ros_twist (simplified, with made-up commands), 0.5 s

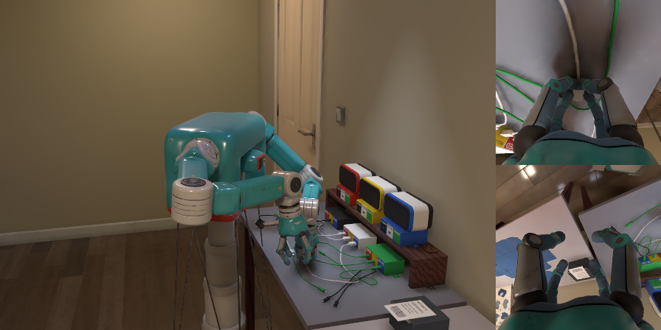R 348 -332 215, 16 2 -99, 62 78 12, 55, tips 0 -34 123, 34 0 123, 0 34 123, -34 0 123. L 310 42 13, -4 12 -99, -45 -89 -9, 13, tips 0 8 121, 7 0 121, 0 -18 122, -19 0 123. Base. Camera 570 -1514 816, -28 92 -27, 96 29 -1

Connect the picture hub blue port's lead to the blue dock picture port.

right_twist: {linear: {x: 0.000, y: 0.000, z: 0.000}, angular: {x: 0.00, y: 0.00, z: 0.00}}
right_gripper: {position: 0.055}
right_thumb: {thumb_x: 0.000, thumb_y: 0.000, thumb_z: 0.000}
right_index: {index_x: 0.000, index_y: 0.000, index_z: 0.000}
right_middle: {middle_x: 0.000, middle_y: 0.000, middle_z: 0.000}
right_ring: {ring_x: 0.000, ring_y: 0.000, ring_z: 0.000}
left_twist: {linear: {x: 0.001, y: -0.001, z: 0.039}, angular: {x: 0.00, y: 0.00, z: 0.00}}
left_gripper: {position: 0.000}
left_thumb: {thumb_x: 0.000, thumb_y: 0.013, thumb_z: 0.015}
left_index: {index_x: 0.017, index_y: 0.000, index_z: 0.024}
left_middle: {middle_x: 0.000, middle_y: -0.016, middle_z: 0.023}
left_ring: {ring_x: -0.019, ring_y: 0.000, ring_z: 0.023}
cmd_vel: {linear: {x: 0.000, y: 0.000}, angular: {z: 0.000}}
